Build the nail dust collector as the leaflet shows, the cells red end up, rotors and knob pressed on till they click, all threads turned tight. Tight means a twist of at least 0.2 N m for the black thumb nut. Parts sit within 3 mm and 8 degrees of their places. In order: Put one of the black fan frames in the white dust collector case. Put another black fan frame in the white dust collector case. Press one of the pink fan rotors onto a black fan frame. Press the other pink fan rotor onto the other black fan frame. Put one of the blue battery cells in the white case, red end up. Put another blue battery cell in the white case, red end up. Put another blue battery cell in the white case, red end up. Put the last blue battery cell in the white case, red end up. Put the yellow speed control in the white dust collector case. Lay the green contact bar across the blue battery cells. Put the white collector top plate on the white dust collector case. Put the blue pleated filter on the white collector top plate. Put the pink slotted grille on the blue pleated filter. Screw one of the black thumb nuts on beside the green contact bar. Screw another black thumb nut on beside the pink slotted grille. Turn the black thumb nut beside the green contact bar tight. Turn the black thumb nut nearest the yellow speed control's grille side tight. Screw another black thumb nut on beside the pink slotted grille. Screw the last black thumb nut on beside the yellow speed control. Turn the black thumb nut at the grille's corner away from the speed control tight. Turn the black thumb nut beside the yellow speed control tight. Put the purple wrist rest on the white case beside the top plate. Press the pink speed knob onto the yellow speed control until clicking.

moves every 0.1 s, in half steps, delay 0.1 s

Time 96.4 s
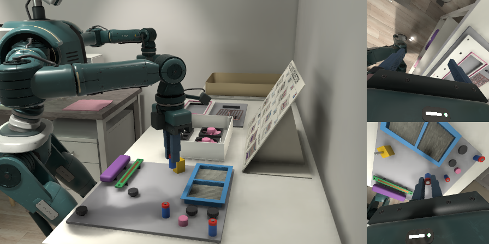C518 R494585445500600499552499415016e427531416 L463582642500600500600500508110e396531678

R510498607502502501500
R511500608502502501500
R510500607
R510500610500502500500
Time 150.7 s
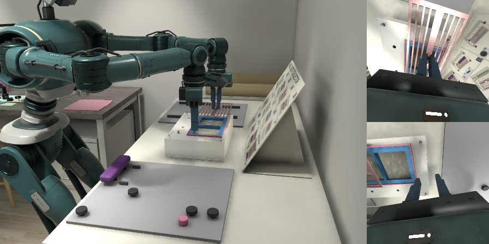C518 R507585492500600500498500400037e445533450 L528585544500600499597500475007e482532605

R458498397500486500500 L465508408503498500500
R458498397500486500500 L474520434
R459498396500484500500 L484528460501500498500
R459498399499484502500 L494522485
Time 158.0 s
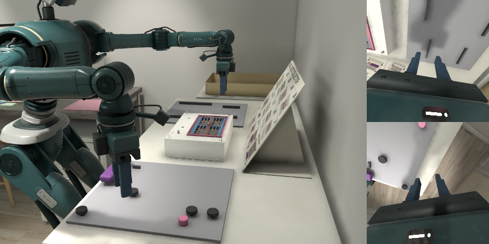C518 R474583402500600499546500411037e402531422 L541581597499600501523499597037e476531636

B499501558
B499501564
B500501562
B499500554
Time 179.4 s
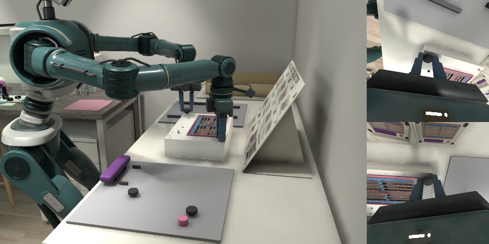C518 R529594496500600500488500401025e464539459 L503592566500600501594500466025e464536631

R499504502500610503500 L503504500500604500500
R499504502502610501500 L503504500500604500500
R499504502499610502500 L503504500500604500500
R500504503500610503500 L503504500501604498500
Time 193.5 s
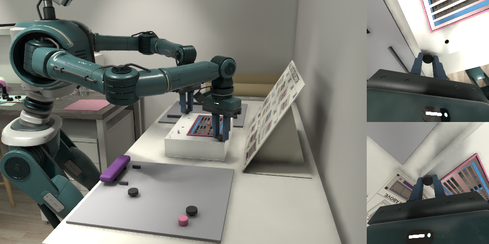C518 R529594496499600500424500565025e464542459 L504593566500600501428501430025e464534631

R500500500500386500500e503486500 L500498500500384500500
R500502500500384500500 L500502500500382500500
R500500500501384498500 L500502500500384500500
R500500500501384498500 L500500500500384500500
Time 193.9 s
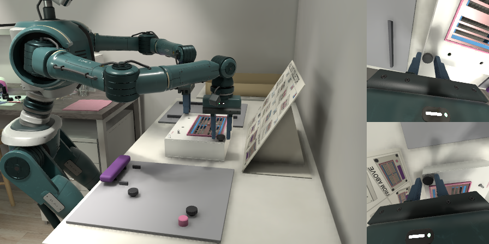C518 R529594496499600500400499490033e464540459 L504593566501600501501501400033e464535631

R498502499501384498500 L500500500500384500500
R498502499500384500500 L500500500500384500500
R500500500500384500500 L500500500499384502500
R502498501500384500500 L500500500499386502500
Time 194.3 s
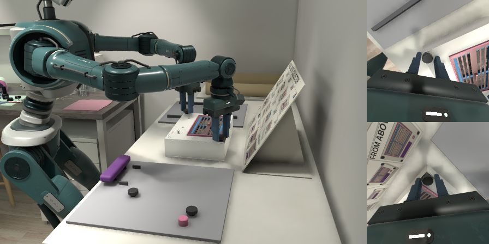C518 R529594496499600500440499420033e464540459 L504593566501600501575500434033e464535631

R500500500501384498500 L499500502500384500500
R500500500501384498500 L500500500500384500500
R500500500501386498500 L500500500500384500500
R500500500500384500500 L500500500500384500500
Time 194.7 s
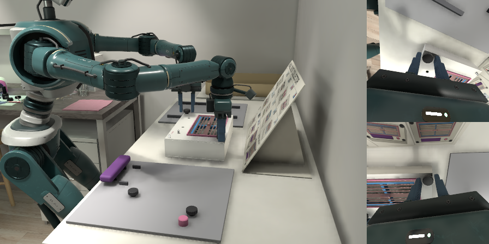C518 R529594496499600500519500402033e464539459 L504593566500600501599500511033e464536631

R500500500500384500500 L500500500500384500500
R500500500501384498500 L500500500500386500500
R500500500501384498500 L500500500500386500500
R500500500501386498500 L500500500500386500500
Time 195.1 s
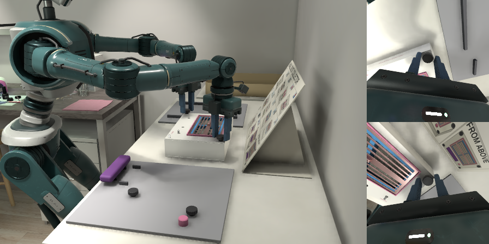C518 R529594496500600500586500449033e464539459 L504593566500600501559499581033e464537631

R500498500500386500500 L500500500500384500500
R500500500500384500500 L500500500500384500500
R500500500500384500500 L500500500500384500500
R500500500501384498500 L500500500500384500500
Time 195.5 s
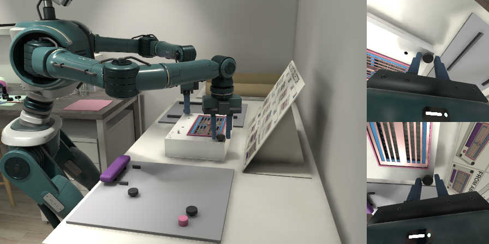C518 R529594496499600500596501529033e464538459 L504593566501600501480499598033e464538631

R500500500501384498500 L500500500500384500500
R500500500500384500500 L500500500500384500500
R500500500500384500500 L500500500499384502500
R500500500500386500500 L500500500499386502500
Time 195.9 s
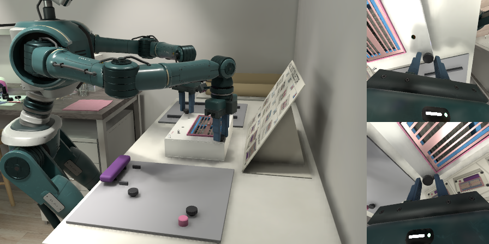C518 R529594496499600500543500590033e464538459 L504593566501600501414500550033e464539630

R501500498501386498500 L500500500500386500500
R500500500501400498487e501488498 L500500500500400500487
R500500500500478500500 L500500500500476500500
R500498500499560502500 L499500502500560500500
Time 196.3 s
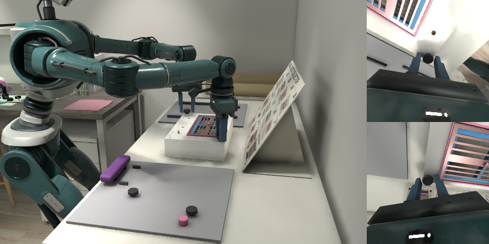C518 R529594496500600500472500596028e464536458 L504593566500600500402501481027e463540630

R500500500499606502500 L502500501500608500500
R500500500500616500500 L502500501500616500500
R500500500500616500493 L502500501501614498493
R500500500499616502504 L502500501501616498504
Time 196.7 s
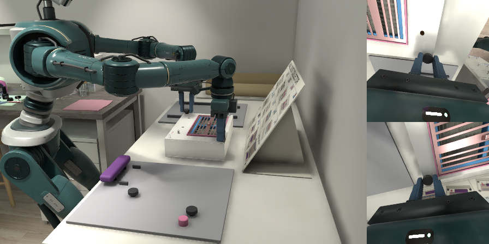C518 R529594496500600500544500590025e464537458 L503593566500600500414500551025e464539631

R500500500499616502500 L502500501501616498500
R500500500499616502500 L503500500500616500500
R500500500499614502500 L503500500500616500500
R500500500499616502500 L503500500498616499500
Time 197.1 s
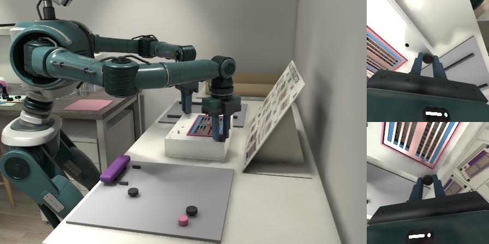C518 R529594496500600500596500528025e464537459 L503593566499600501480499598025e464538630

R500500500499616502500 L503500500500616497500
R502500501500616500500 L503500500498614499500
R502500501502616501500 L503500500498616499500
R500500500502616501500 L504500498498616499500
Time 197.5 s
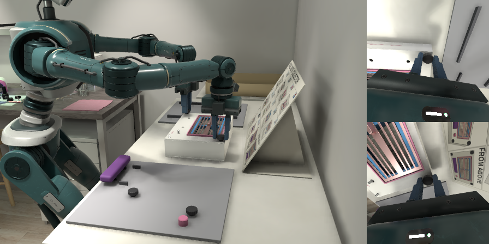C518 R529594496500600500585500448025e464538459 L503593567500600501559499581025e464537631

R500500500499616502500 L503500497498616499500
R500500500499616502500 L503500497498616499500
R502500501500616500500 L503498497498616499500
R502500501500616500500 L503498497498616499500
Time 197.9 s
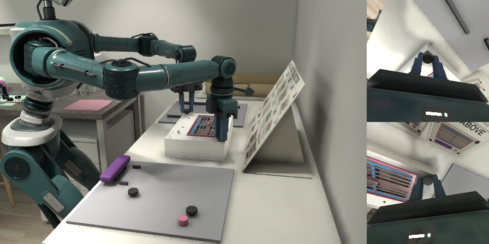C518 R529594496499600500519500402025e464539459 L504593567500600501599500511025e464536631

R500500500500616500500 L503498497498616499500
R500500500499616502500 L500498497498616499500
R500500500499616502500 L500498497498616499500
R500500500499614502500 L500498497500616500500
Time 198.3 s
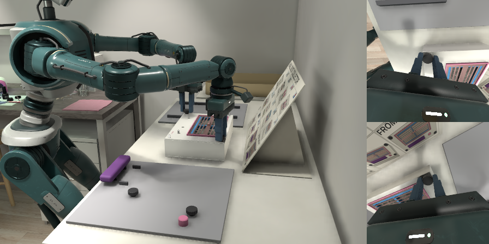C518 R529594496499600500440500420025e464540459 L504593567500600501575500434025e464535631

R500500500499614502500 L500498497500616500500
R500498500499614502500 L500498497500614500500
R500498500499616502500 L500498497500616500500
R500498500499616502500 L498498499500616500500
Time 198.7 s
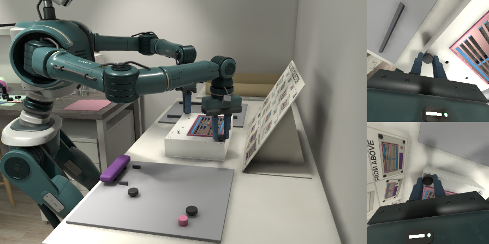C518 R529594496500600500400500491025e464541459 L504593566500600501501501400025e464535631

R500498500499616502500e503496503 L498498499500616500500
R500498500500608500500 L500498500500608500500
R500498500500570500500 L500498500500570500500
hold
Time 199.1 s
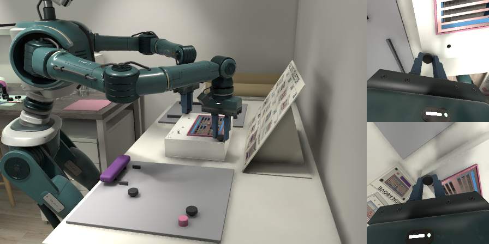C518 R529594496500600500423500563025e464541459 L504593566500600501430501428025e464534631

L500498500
hold
R500498500500500500500
hold
hold
L500496500
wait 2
R500498500500454500510 L500496500500454500510
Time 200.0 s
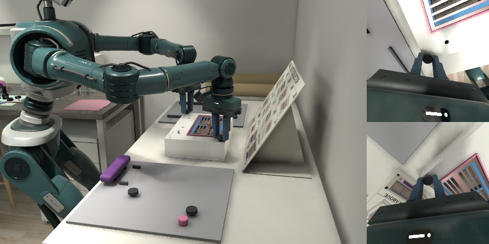C518 R529594496500600500426500567025e464541459 L504593566500600501427501432025e464534631

R500498500500408500508 L500496500500408500508
R500500500500386500500 L500498500500388500500
R500502500503384500500 L500502500500386500500
R500502500503384500500 L500502500500384500500
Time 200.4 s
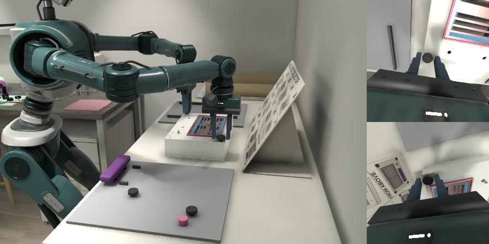C518 R529594496499600500400499500033e464541459 L504593566500600501491501400033e464534630

R500500500501386498500 L497500500500384500500
R500500500498386499500 L497500500500384500500
R500500500498384499500 L500500500500384500500
R500500500500384500500 L502502501499384502500
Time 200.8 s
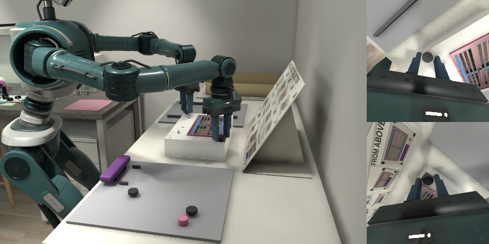C518 R529594496499600499433499426033e464540459 L504593566500600501568501427033e464535630

R500500500503386500500 L500500500499386502500
R500500500501384498500 L500500500500384500500
R500500500501384498500 L500500500500386500500
R500500500500384500500 L500500500500384500500
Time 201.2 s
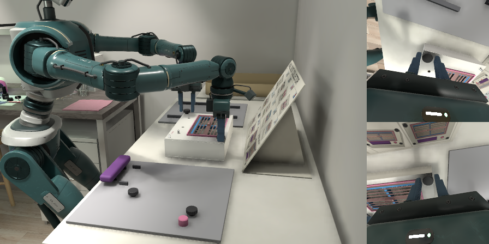C518 R529594496499600500509500400033e464539459 L504593566500600501600500500033e464536631

R500500500500384500500 L500500500500384500500
R500500500501384498500 L500500500500384500500
R500500500501384498500 L500500500500386500500
R500500500501386498500 L500500500500386500500
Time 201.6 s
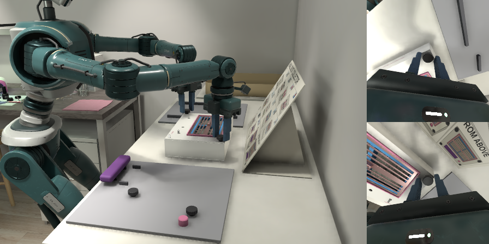C518 R529594496499600500580500440033e464539459 L504593566500600501567499574033e464537631

R500500500500386500500 L500500500500386500500
R500500500500384500500 L500500500500384500500
R500500500501384498500e503488500 L500500500500384500500
R500500500501384498500 L500500500500384500500
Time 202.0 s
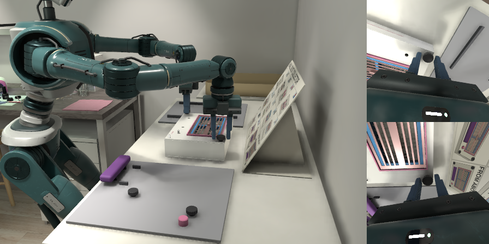C518 R529594496499600500598501519033e464538459 L504593566501600501490500600033e464537631

R498498499501386498500 L500500500500384500500
R500500500500384500500 L500500500500384500500
R500500500500384500500 L500500500500384500500
R500500500500384500500 L500500500499384502500
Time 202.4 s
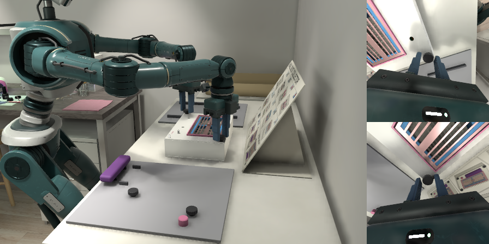C518 R529594496499600500552500585033e464537459 L504593566501600501420500559033e464538631

R500500500501386498500 L500500500499386502500
R500500500501384498500 L500500500500386500500
R500500500500400500482 L500500500502400501482
R500500500500476500500 L499500502500476500500
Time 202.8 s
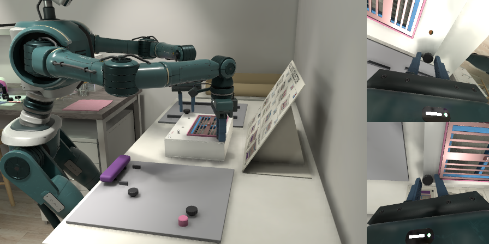C518 R529594496499600500476500597033e464537459 L504593566500600501401501485032e463540630

R500500500500562500500 L500500500500562500500
R500500500499606502500 L502500501500606500500
R500500500499614502500 L502500501500614500500
R500500500499616502500 L502500501500616500500
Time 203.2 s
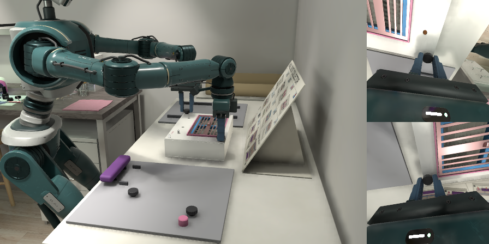C518 R529594496499600500534500594025e464537459 L503593566500600501409500542025e464539631

R500500500499616502500 L502500501500618500500
R500500500499616502500 L502500501500616500500
R499500502499616502500 L503500500500614500500
R499500502499616502500 L503500500501614498500
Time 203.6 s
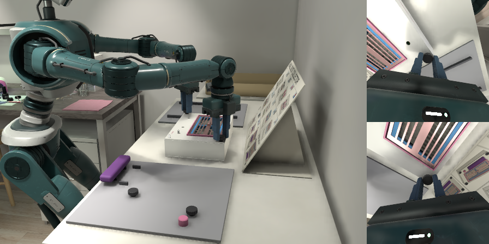C518 R529594495500600500592500538025e464538458 L503593566500600501470499595025e464538631

R499500502499616502500 L503500500500616497500
R500500503499614502500 L503500500498616499500
R502500501500616503500 L503500500500616500500
R502500501500616503500e500498503 L503500500498616499500
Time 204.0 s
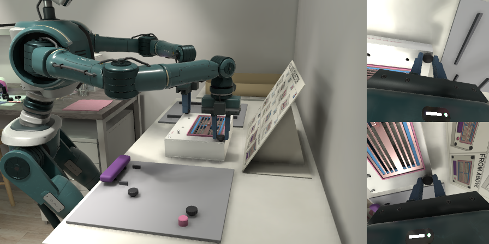C518 R529594495500600500590500457025e464539459 L503593566500600501551499586025e464537631

R502500501502616501500 L503500497498616499500
R502500501500616500500 L503500497498616499500
R502500501500616500500 L503500497498616499500
R502500501502616501500 L501500498498616499500
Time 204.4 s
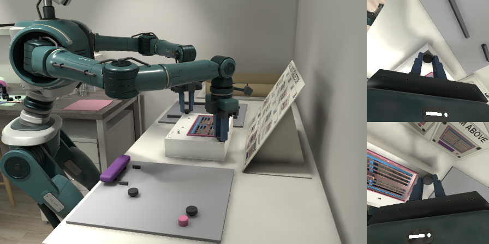C518 R529594496500600500529500404025e464539459 L504593567500600501598500521025e464536631

R502500501502616501500 L501500498498616499500
R502500501500616500500 L501500498500616500500
R502500501500616500500 L500500497500616500500
R500500500499616502500 L500498497500616500500
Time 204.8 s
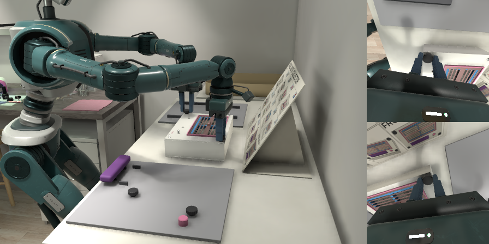C518 R529594496500600500449500414025e464540459 L504593567500600501581501442025e464535631

R500500500499616502500 L500498497500618500500
R501500498499618502500 L500498497500618500500
R501500498500618500500e501496498 L500498497500618500500
R500500500500618500500 L501498498498618499500
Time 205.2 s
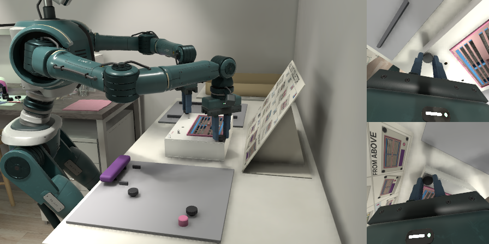C518 R529594496499600500402499479025e464540459 L504593566500600501512501401025e464534631

R500500500500618500500 L501498498498618499500
R500500500499618502500 L501498498500618500500
R501500498499612502500 L498500499500610500500
R500500500500572500500 L500500500500570500500
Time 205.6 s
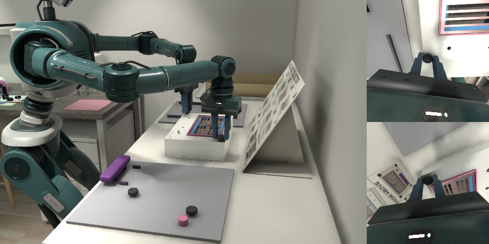C518 R529594496500600500418500557026e464541459 L504593566500600501436501423025e464534631

R498500499500530500500 L500500500500530500500
L500500500
hold
hold
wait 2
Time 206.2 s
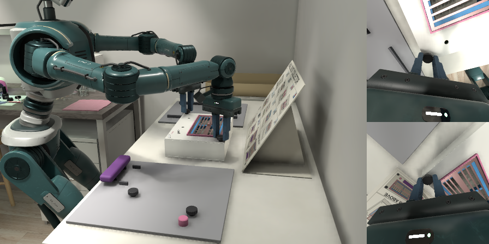C518 R529594496500600500425500567025e464541459 L504593566500600501427501432025e464534631

L499502502
hold
hold
R500500500502502501511 L499502502500502500511
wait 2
L500500500500500500500
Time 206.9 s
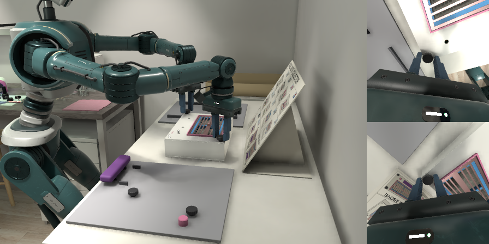C518 R529594496499600500426499567036e464541459 L504593566500600501426501432036e464534631

R500500500500474500500 L500500500500474500500
R500500500500430500500 L500500500500430500500
R500488500500422500500 L500500500500398500500
R500468500500454500500 L500500500500386500500
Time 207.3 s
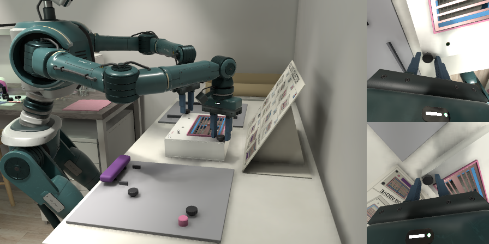C518 R529594496499600500409499542036e464541459 L504593566500600501451501413036e464535631

R484454492500480500500 L500500500500384500500
R460454477501480498500 L500500500500384500500
R439468464498470499500 L501498498500384500500
R430490460500464500500 L500498497499384502500
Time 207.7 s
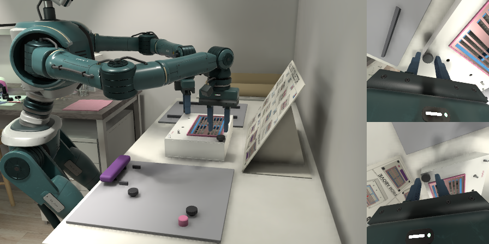C518 R524586493500600500403500522036e459537452 L504593566501600501532501405036e464535631

R425504459500462500500 L500500500499384502500
R426510457500464500500 L499502502500386500500
R425512459500464500500 L500500500500386500500
R425514459500462503500 L500500500500384500500
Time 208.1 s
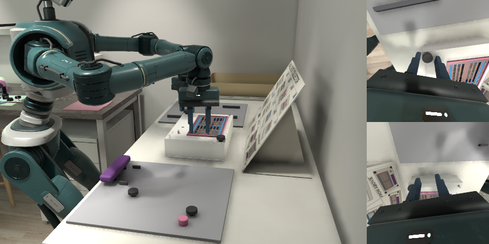C518 R508586484500600500400500496036e446537439 L504593566500600501591500459036e464536631

R425512459499462502500 L500500500500384500500
R425512456500462500500 L500500500500384500500
R426512457500462500500 L500500500500384500500
R426512457499462502500 L500500500500384500500
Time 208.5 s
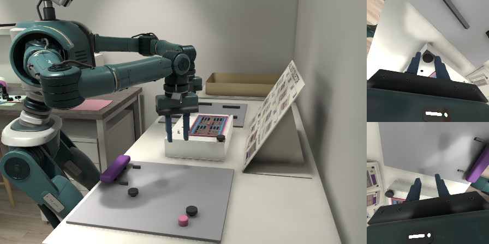C518 R492589475500600500405500468036e430535430 L504593566500600501591500541036e464536631

R427512460499464502500 L500488500500410500500
R425510459502464501500 L500468500500454500500
R424512457502462501500 L504452508500480500500
R426514457500462500500 L511450525500478500500
